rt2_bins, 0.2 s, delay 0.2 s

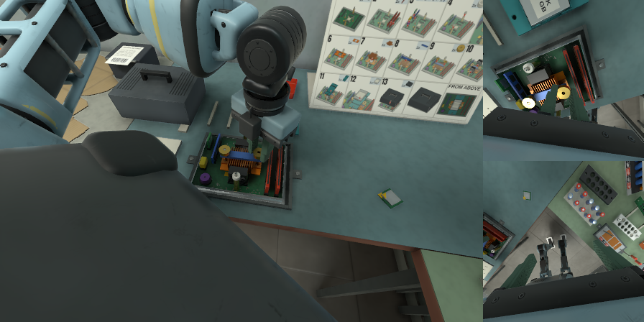R 387 -192 316, 0 0 -100, 0 -100 0, 110. L 415 204 72, -1 0 -100, -1 -100 0, 23. Base. Head 43 54. Camera 198 50 398, 43 40 -81, 69 -73 0

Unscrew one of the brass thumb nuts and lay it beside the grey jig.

0 128 128 128 128 128 128 0 128 128 128 127 128 154 213 128 128 128 128 128
